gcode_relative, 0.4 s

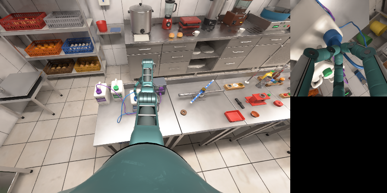R 601 66 205, -34 49 -80, -47 65 60, 5, tips 0 -6 150, 11 7 153, -12 7 153. Base. Camera 101 1 829, 61 1 -79, 2 -100 0

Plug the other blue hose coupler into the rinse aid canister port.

G91 G1 X-0.3 Y-0.4 Z13.9 A0.0 B0.0 C0.0 S0.0
M100 (thumb) 0.0 -1.3 0.6
M100 (middle) -1.2 0.1 0.9
